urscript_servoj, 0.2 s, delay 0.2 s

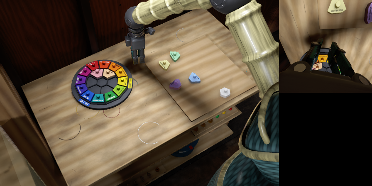R joints 136 2 6 90 -7 -47 125, 829 -186 104, 0 0 -100, -89 45 0, 28. Torso joints 447. Base. Camera 37 392 1188, 47 -34 -81, -63 -78 -4
servoj([2.3707, 0.0314, 0.1033, 1.5669, -0.1272, -0.8125, 2.1764])
rq_move(192)
set_torso([0.447])
set_base([0.000, 0.000, 0.0000])

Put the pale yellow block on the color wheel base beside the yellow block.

servoj([2.4288, 0.1089, 0.0174, 1.6906, -0.1430, -0.7423, 2.1580])
set_base([0.000, 0.000, -0.0007])
